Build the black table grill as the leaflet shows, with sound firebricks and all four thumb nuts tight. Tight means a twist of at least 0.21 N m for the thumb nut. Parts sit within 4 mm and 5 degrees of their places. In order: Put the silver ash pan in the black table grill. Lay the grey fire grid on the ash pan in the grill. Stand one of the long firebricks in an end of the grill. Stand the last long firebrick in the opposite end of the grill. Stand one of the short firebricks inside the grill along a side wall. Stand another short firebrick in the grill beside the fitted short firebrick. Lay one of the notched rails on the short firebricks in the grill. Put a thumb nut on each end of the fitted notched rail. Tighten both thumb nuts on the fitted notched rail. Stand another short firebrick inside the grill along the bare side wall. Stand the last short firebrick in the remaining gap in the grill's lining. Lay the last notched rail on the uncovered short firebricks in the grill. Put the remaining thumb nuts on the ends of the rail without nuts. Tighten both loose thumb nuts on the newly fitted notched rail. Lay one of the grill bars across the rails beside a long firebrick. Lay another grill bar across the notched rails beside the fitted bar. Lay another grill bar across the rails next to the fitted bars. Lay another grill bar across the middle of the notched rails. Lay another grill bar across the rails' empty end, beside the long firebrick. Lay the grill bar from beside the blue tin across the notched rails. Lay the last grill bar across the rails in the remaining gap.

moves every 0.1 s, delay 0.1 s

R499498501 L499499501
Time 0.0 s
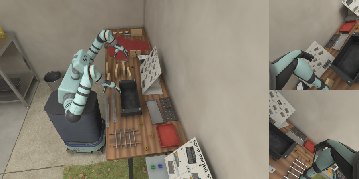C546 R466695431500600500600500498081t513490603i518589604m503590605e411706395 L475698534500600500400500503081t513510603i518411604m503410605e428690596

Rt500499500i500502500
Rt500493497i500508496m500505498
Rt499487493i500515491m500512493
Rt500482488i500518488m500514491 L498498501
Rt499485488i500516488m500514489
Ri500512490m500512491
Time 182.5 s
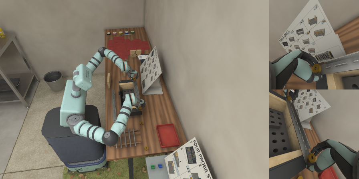C546 R513758450500600499573501568030t512518604i520560605m505560605e467725368 L502759533500600499427499432029t513481604i520440605m505439605e430713574

R499499500501453500500t500505500i500496500m500495500 L499498500501453501500t500496500i500505500m500505500
R499499501502467500500t500505500 L498498500502468500500t500495499i500503499m500502499
R499499501501488501500i500496500 L498498500501488500500t500498500i500502500m500502500e505489482
R498499501500509501500t500503499i500499499m500500499 L498498500501509500500t500498500i500501500m500501500
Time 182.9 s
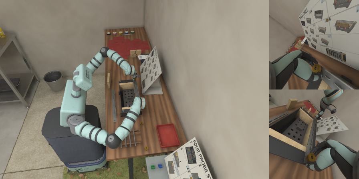C546 R513758450500600500523500597024t513521605i520558605m505557605e470734368 L502759533500600500477500403024t512479604i520443605m505442605e438703558

R497498501500527500500t501509498i500497499m500498499 L497498500500527501500t501492498i499504499m500504499
R498499501499542500500t502515495i499494498m500495497 L498499500500542501500t501486496i499507498m500507498
R499498500500550500500t502514496m500493498 L499499501500550500500t501485496i499509498m500507498
R499498500500552499500t502514496i499493499m500492498 L499499501499552500500i499509498m500507498
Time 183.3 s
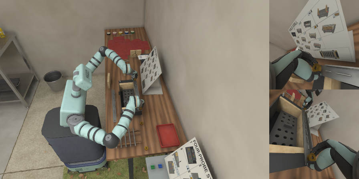C546 R513759450499600499565501576021t512524604i520557605m505557605e468729366 L502759533499600500435500424020t513476604i520443605m505443605e434706566

R500498501500553499500 L499499500499552500500i499509498
R500498500500553500500 L499499500499552500500
R499498500500552500500 L499499500499552500500
R499498500499552499500 L499499499499553500500
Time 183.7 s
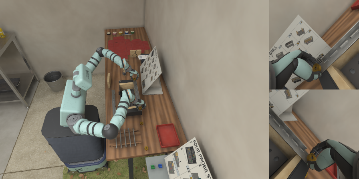C546 R513759450499600501600501507020t513523604i520556605m506556605e467717374 L501759534499600501400499493020t513476604i520443605m505444605e424718580

R499498499499553499500 L499498499499553500500t501488497i499508498m500505498
R500498499499553500500t502513497i499496499m499494498 L499498499499552500500t502489497i499507498
R500497499499547500500t501507498i500498499m500497499 L500498499499547500500t501495499i499504499m500503499
R499497499499538499500t500501500i500501500m501500500 L500498499499538500500t499500500i500501500m500501500
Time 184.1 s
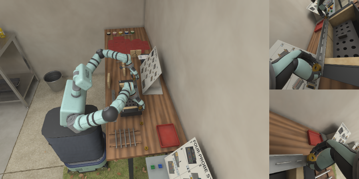C546 R513759450499600500575501434021t512523604i520556605m505556605e466703394 L502759534500600501425499566020t513476604i520443605m505444605e421725585

R499497499500526499500t500499500m500501500 L499498498499525500500t499501500i500499500m500499500
R499497499500511500500t501499500i500502500m500502500 L499498498499511500500t499502500i500499500m500498500
Rt501499500i500503500m500502500 L498499498500503500500t499502500i500498500m500497500
Rt501498500m500503500 Lt499502500i500498500m500497500
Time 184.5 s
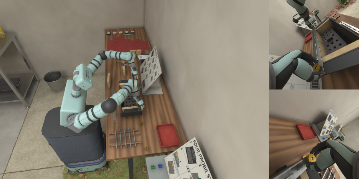C546 R513758450500600500551500414025t512520604i520557605m506558605e463699406 L502759534500600500449501586024t513479604i520441606m505442605e426729583

Rm500502500
Lt500502500
Ri500501500
R499500498
hold
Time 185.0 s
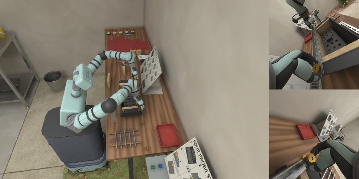C546 R513758450500600500552500414029t512519604i520560605m506560605e463699407 L502759534500600500449500586028t512481604i520440606m505440605e426729583

Lt501501500
R499499498
Rt500499500 L499498499
R499499499500499500500 L499498499500499500500
R499499499500491500500 L499498499500490500500
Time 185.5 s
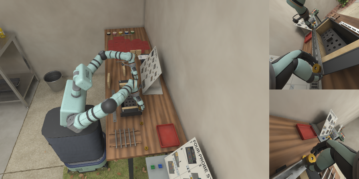C546 R513759450500600500552500414029t512518604i520560605m506560605e464699406 L502759534500600500449500586029t513482604i520440606m505440605e426729583

R499499499500480500500 L499498499500479500500
R498499498500465500500 L499498498501465500500
R498498498500452501500e512529450 L498498498501452500500
R499498498501447501500 L498497498500447500500
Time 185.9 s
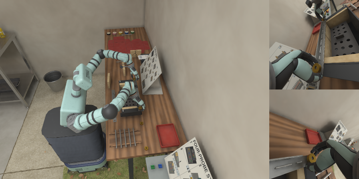C546 R513759450500600499582500442030t512518604i520560605m506560605e465702397 L502759534499600501418499558029t513482604i520440605m505440605e422727585

R500499498501446500500 L499498498500446500500
R500499499501445500500 L500498499500446499500e515481484
R499499499501445500500 L500498500501445499500
R499499498501445500500 L499498499501445500500
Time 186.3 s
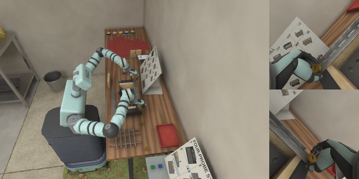C546 R513759450499600499598501521030t512518604i520560605m506560605e468717375 L502759534499600499402499479029t513482604i520440606m505440605e422719582

R500499499501446501500 L499498498501446500500
R500499499501446501500 L499497499502446500500
R500499500501447500500t500502500i500499500m500498500 L499497500502447501500t500498500i500503500m500502500
R499499500502459500500t500505500i500496500m500495500 L499498500501458501500t500499500i500502500m500501500
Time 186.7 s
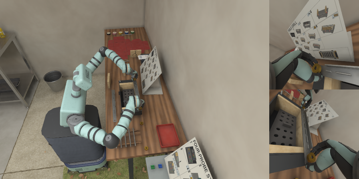C546 R513759449500600499551501586030t512518604i520560605m506560605e468730366 L502759533500600499449499414029t513482604i520440606m505440605e433708568

R499499501501475501500 L499498500501475500500t500494499i499504499m500503499
R498499501500497501500t500501500i500501500m499500500 L498497500501497500500t500497500i500503500m500503500
R497499501500517500500t501504499i499498500m500499499 L497498501501516500500t500496500i499503500m500502500
R497498500500534500500t501510497i499496499m500496498 L497498500500534500500t500492498i499505499m500504499
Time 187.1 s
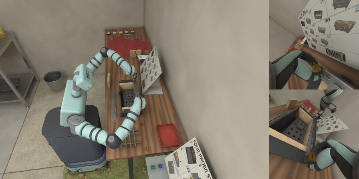C546 R514759449500600500529500596024t512522604i520559605m505557605e470735368 L502759533500600500471500404024t513479604i520443605m505442605e438702557

R498498500500546500500t502516495i499491498m500492497 L498499500500546501500t501485496i499508498m500506498
R499498501500551500500t502514496 L498499501500551500500t501487496
R499497501500552499500 L499499501499553500500t500487496i499509497m500508497
R499497501500552499500 L499499501499553500500
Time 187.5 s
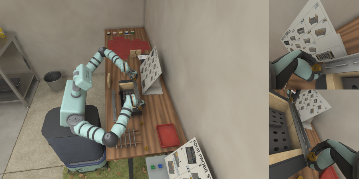C546 R513759449499600500583501555019t512524604i520557605m506555604e467727367 L502759533499600500417500444020t514476604i520444605m505443605e431712572

R500497501500552499500e503467534 L499498501499553500500i499509498
R500497500499553499500t503514496 L499498501499553500500m500507498
R500497500499553499500 L499498500499553499500
R500497500499553499500 L499498500499552499500
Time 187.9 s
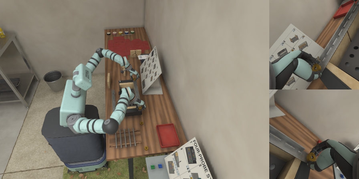C546 R513759449499600500598501479019t512523604i520556605m506554604e467712380 L501759533499600501402499521019t514476604i520445605m505443605e421722583

R500497499499552499500t503511497i499496499m500497499 L500498500499551500500t499490497i499506498m500506498
R501497499499544499500t501504499i500499500m500499500 L500498500499544500500t500496499i499502499m500502499e515511495
R501497499499532499500t501500500i500501500m500501500 L500498499499533499500t500501500i500499500m500499500
R500497499500510500500t501500500i500502500m500501500 L500498498500510500500i500499500m500499500
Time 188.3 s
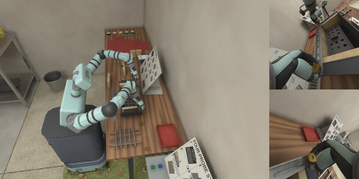C546 R513759450500600500561500421021t510522604i520556605m506555605e465701401 L501759534500600500439500579021t515476604i520443605m505443605e424728584

R500497499500486500500t502500500i500503500m500502500 L500498498500486500500t499502500i500499500m500498500
R499498498500466500500t502499500i500503500m500502500 L499498499500466500500t499502500i500498500m500497500
R499499498500453501500t501499500m500502500 L498498499500453500500t499502500i500498500
R499499499500447501500 L498498498500447500500m500499500
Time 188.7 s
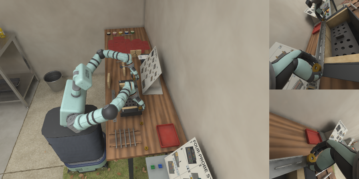C546 R513759450500600500581500442026t512520604i520559605m505557605e465702397 L502759534499600500418499558026t514479604i521441606m505440605e422726585

R499499499500445500500 L499498498500446500500i500499500
R499499498501445500500 L500498498500446500500t499501500i500498500
R499499498501445500500t500499500m500501500 L500498499501445500500t499502500e522477477
R500499499501445500500t501499500m500502500 L499498499501445500500
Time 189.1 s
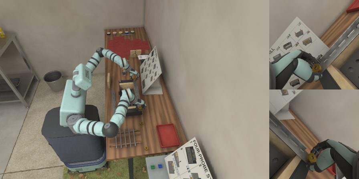C546 R513759450499600499598501520027t512519604i520559605m505558605e467716375 L502759534499600499402499480028t514480604i521440606m505440605e423720582

R500499499501445500500i500501500 L499498499501445500500
R499498499501445500500 L499498499502445500500
R499498499501447501500t501502500i500499500m500499500 L499498500502447501500t500499501i499503500m500502501
R499499500501459501500t500505500i500497500m500496500 L499497500502459500500t500496501i499506500m500504501
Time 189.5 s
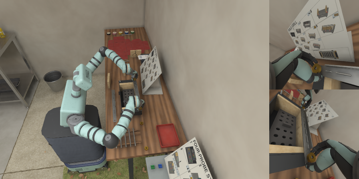C546 R513759449500600499551501586029t512518604i520560605m505560605e467729366 L502759533500600499449499414030t513481604i521439606m505440605e433708567

R499499501501473500500i500501500 L498498500501474500500m500504500
R498499501501486500500t500502500i499500500m500501500 L497498500500487501500t500497499i500503499
Rt501506498i499498499m500499499 Lt500492498i500504499m500504498
Rt501509498i500495500m500498499 Lt500488497i500506499m500506498
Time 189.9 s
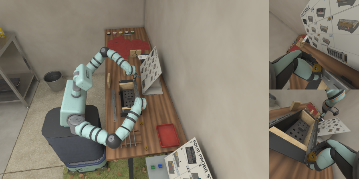C546 R513759449500600500518500598024t512522604i520560605m505558605e470735369 L502759533500600500482500402023t513479605i520444605m505443606e438701556

Rt501504499i500498500m500499500 L499498500501500500500t501486497i499507499m500506498
Rt501505499i500498500m500498500 Lt501487496i499507498m500507498
R499498501500501500500t501507498i500497499m500497499 L498498500500501500500t500490497i499505498m500505498
R499498501500510500500 L498499500500510500500t500493498i499503499m500503499
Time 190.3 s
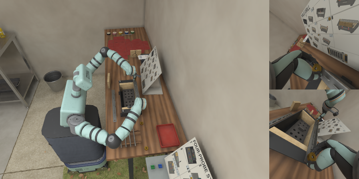C546 R513759449500600500518500598022t512524604i520559605m505558605e470735369 L502759533500600500482500402020t513477604i520445605m505444605e438701555

R499498500499521500500t501509498i500495499m500495499 L498499500500521500500t500495499
R498498500499534500500 L498498500499534500500t500494499
R498498501500546500500t502510498i499495499 L499499500499546500500t500492498i499505498m500505498
R498498501500551500500t502512497i499494499m499495498 L499499501499552500500
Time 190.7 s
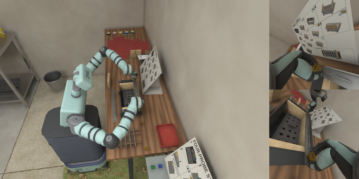C546 R513759449499600499556501583021t512524604i520558605m506556605e468731366 L502759533500600500445500417021t514477604i520444605m505444605e435705563

R499498500500552499500t503514496 L499499501499552500500
R499498501500553499500t503515496i499494499m500494498 L499498500500552500500t499490497i500506499m500505498
R500498501500553499500 L499498500500553499500t500486496i500508498m500507498
R500498500499552500500m500495499 L499498500499553500500
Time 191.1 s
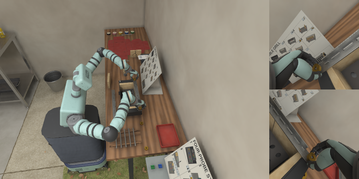C546 R513759449499600500598501518020t512524604i520557605m505555604e467719371 L502759533499600501402499481020t514477604i520444605m505444605e426718579

R500498500499552500500 L499498500499553500500t500486496i499508498
R500498500499552499500t503513496i499496499m500497499 L499498500499552500500t500487496
R500498499499552499500t503511497i499497499m500498499 L499498500499551500500t500490498i499506499m500506498
R501498499499545500500t501504499i500499500m500499500 L500498499498544500500t500497499i500502499m500502499
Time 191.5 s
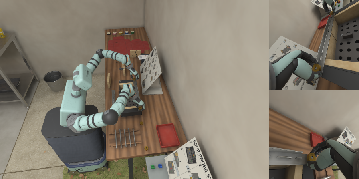C546 R513759450500600501582501443020t512523604i520556605m505555604e466705390 L501759534499600502418499557020t513476604i520444605m505444605e421725585

R501497499499533500500t500501500i500501500m500501500 L500498499498533500500t500501500i500500499m500500499
R500497499499509500500t501500500i500502500m500502500 L500498498499510500500t500501500i500499500m500499500e505501497
R499498498499486500500t502500500i500503500m500502500 L499498498500486500500t499502500i500499500m500498500
R498499498500466500500t502499500i500503500m500503500 L498498498501466500500t499502500i500498500m500497500
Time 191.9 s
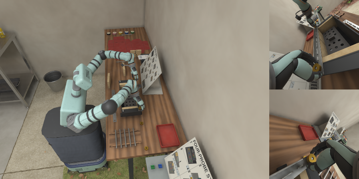C546 R513759450500600500560500420024t510520605i520557605m505556605e464699404 L502759534500600500440500580023t514478604i521443605m505443605e425729584

R498499499500452501500 L498498498501452500500t499502500i500498500m500497500
R499499499500446501500t500499500 L499498498500447500500t500502500i500498500
R499499498501445500500t501498500m500501500 L500498499500446500500
R499499498501445500500t501499500i500501500m500501500 L500498499500446500500t500501500
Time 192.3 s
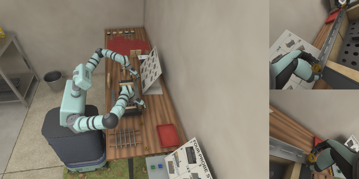C546 R513759450500600499598500480028t512519605i520559605m505559605e467708386 L501759534499600500402499520028t513480604i521440605m505439605e420723584

R500499499500445501500 L499498499500445499500i499499500
R500499499500445501500m500501501 L499498499501445499500t499501500e527475470
R499499499501445500500 L499498499501446500500
R499499499502445500500 L499498499501446501500
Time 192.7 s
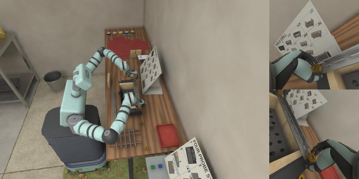C546 R513759450500600498581501558029t512518605i520560605m505560605e467723369 L502759534500600498419499441029t513481604i520439605m505439605e428714576

R500499499501447501500t500503500i500499501m500498500 L499498499502447501500t500498500i500502500m500502500
R500499500501459501500t500505500i500496501m500495500 L499497500502459501500t500496500i500504500m500505500
R499499501501474500500 L498498500501475501500i500504500
R498498501501496500500t500502499i500499499m500499499 L498498500501496500500t500499500i500499500m500501500
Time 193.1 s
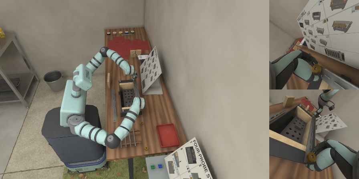C546 R514759449500600500526500597025t513521605i520560606m505558606e469733368 L502759533500600499474499403025t513480604i520442605m505442605e437703559

R497498501500517500500t501506498i500497498m500498498 L498498500501516500500t501494499i500501500m500501499
R497498500500534500500t501509497i500497498m500497498 L497499500500534500500t501488497i499504499m500504498
R498498500500546500500t502511497i499495499m500495498 L498499501500546500500t501485495i499507498m500506497
R499498501500551500500t502512497i499494499m500494498 L499499501500551500500t500488496m500507497
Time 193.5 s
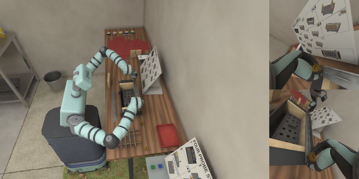C546 R513759449500600500555500583022t512524604i520559605m505557605e468731366 L502759533500600500445500417021t513476604i520442605m505443605e435706563

R499497501500552500500t502513497i499493499m500493498 L499499501499553500500t500487496i499508498m500508497
R499497500500553499500 L499498501499553500500m500508498
R500498500500553499500t502514496i499493499m500492498 L499498500500553500500m500507498
R500497500500553499500t502515496 L499498500499553500500
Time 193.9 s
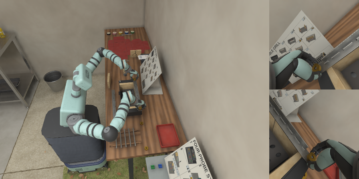C546 R513759449499600500598501519021t512523604i520557605m505556605e467719371 L501759533499600501402499482020t513476604i520443605m505444605e425718579

R500497500499553499500 L500498500499552500500
R500498500499552500500 L500498500499552500500
R500497499499551500500t503512497i499496499m499495498 L500498499499551500500t500489497i500506499m500505498
R500497499499544499500t502505499i500499499m500498499 L500498499499544500500t500496499i500502499m500502499
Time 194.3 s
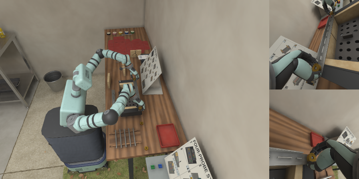C546 R513759450499600501582501443021t511522604i520556605m506555605e467705390 L501759534499600501418499557020t513476604i520443605m505444605e421725585

R500497499499534499500t501500500i500501500m500501500 L500498498499534500500t500501500i500499500m500499500
R500497498499520500500t501499500i500502500m501501500 L499498498499520500500m500499500
Rt501499500i500503500m500502500 Lt499502500i499498500m500498500
Rt501499500i500503500m500503500 Lm500498500
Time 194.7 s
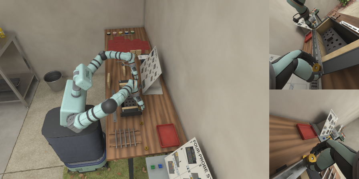C546 R513759450500600500551500414025t511520605i520557605m506557605e464699406 L502759534500600500448500586023t514478604i520441605m505442605e426730583

Rt501499500 L499498498500500500500i500499500
Rt501499500
Li500501500
R499499499500495500500 L499498499500495500500i500501500
R499499499500485500500 L499498499500485500500e493494502
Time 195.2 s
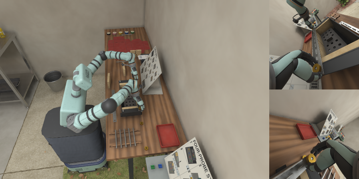C546 R513759450500600500551500414029t512518605i520560605m506560605e464699407 L502759534500600500449500586026t513479604i520440605m505441605e426730583

R498499499500473500500m500501500 L498498498500472500500t500501500
R498498498501458500500i500501500e510522456 L498498498501458500500t500502500i500499500
R498499498501449500500t501500500 L498498498501449500500
R500499498501447500500 L499497498500447500500
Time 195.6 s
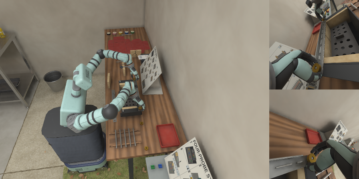C546 R513759450500600500582500443029t512518605i520560605m506560605e466703394 L502759534499600500418499557026t513480604i519441605m505441605e421726585

R500499499501446500500 L500498499500446499500
R499499499501445500500 L500498499500445499500
R499499499500445500500 L499498499501445500500m500499500e525476474
R499499498500446501500 L499498499501446500500t500501500
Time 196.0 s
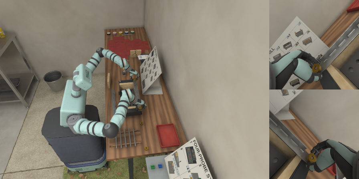C546 R513759450500600499598500521030t513518605i520561605m506561605e467718373 L502759534500600499402499479028t513481604i519440605m505440605e424719581

R499499499501445501500 L499497499502445500500
R500499500502445501500 L499498499502445501500i501499500
R500499500502452501500t500505500i500496500m500495500 L499498500502453500500t500497500i501504500m500504500
R499499500501467501500 L499497500501467500500
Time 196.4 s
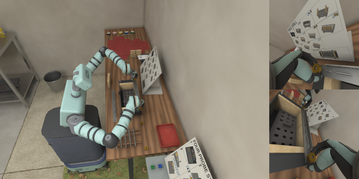C546 R513759449500600499550501587030t513518605i520561605m506561605e468731366 L502759533500600499450499413029t513482604i520440605m505440605e435707565

R498499501501486500500t500504500
R498498501500507500500i500499500m500500499 L497498500501506500500t500501500i500499500m501500500
R497498500500525500500t501506498i499498499m500498498 L497498500501525500500t500496499i499501499m500502499
R497498500500541500500t501512497i499495499m500495498 L498499500500541501500t501490498i499505499m500505498
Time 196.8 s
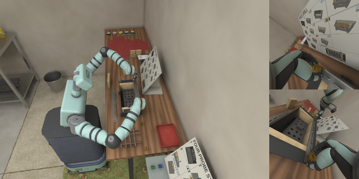C546 R514759449500600500529500596023t513522605i520559605m506557605e469734368 L502759533500600500472500404024t513479604i521443605m505442605e437703558

R499498500500550500500t501514495i499493498m499494498 L499499500500550501500t501486497i499508499m500507498
R499498501500552500500t502513496i499492498m499492498 L499499501499552500500i499507499
R499498501500552500500t502514496i499492498 L499499501499552500500t500487497i499508498m500508498
R500498501500552499500 L499499501499553500500
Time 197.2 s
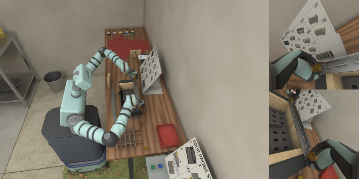C546 R513759449499600500583501555019t512525604i520557605m505556604e466724367 L502759533499600500417499444020t514476604i520444605m505443605e429714574

R500498501500552499500 L499499500499553500500
R500497500499553499500i499494499m500495499 L499499500499553499500
R500497500499553500500 L499499500499552499500
R500498500499553500500t503513496i499496499m500497499 L500499500499552500500
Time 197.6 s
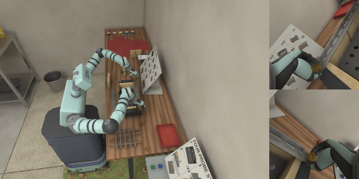C546 R513759449499600501598501479019t511523604i520556605m505554604e467711382 L501759533499600501402499521019t514476604i520444605m505443605e421723584

R500497499499548499500t502507498i500498499m500498499 L500499500499548500500t500494498i499504499m500504499
R501497499499539499500t501501500i500500499m500500499 L500499499499539500500t500499500i500501500m500501500
R500497499499522500500t501500500i500501500m500501500e493489530 L500498499499522500500t500501500i500499500m500499500
R500497499499498500500t501500500i500502500m500502500 L500498498499498500500t499502500i500499500m500498500e501496498
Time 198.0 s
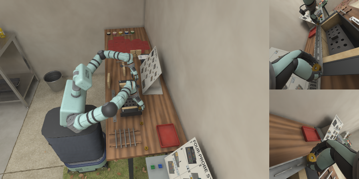C546 R513759450500600501560500420021t510522604i520555604m505554605e465700403 L502759534500600501439500579021t514477604i520444605m505443605e425729584

R499498499500475500500t502499500i500503501m500502500 L499499498500476500500t499502500i500498500m500497500e491490502
R499499498500458501500t502498500i500504500m500503500 L498498498501458500500t499502500i500498500m500497500
R499499498500449501500i500502500 L498498498500449500500i500498500
R499499499501446500500i501500500 L499498499500447500500
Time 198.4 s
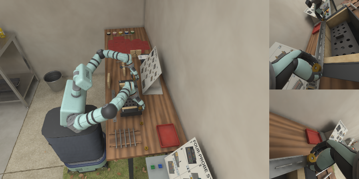C546 R513759450500600500582500442026t511520605i520558605m505557605e465702395 L502759534500600501418499557026t514479604i520441605m505440605e421726585

R499499499501445500500i500499500 L499498499500446500500t499501500
R499499498500445500500m500501500 L500498498500445500500t499502500
R499499498501445500500i500501500 L500498499501445500500
R499499499501445501500t501499500m500502501 L499498499501445500500
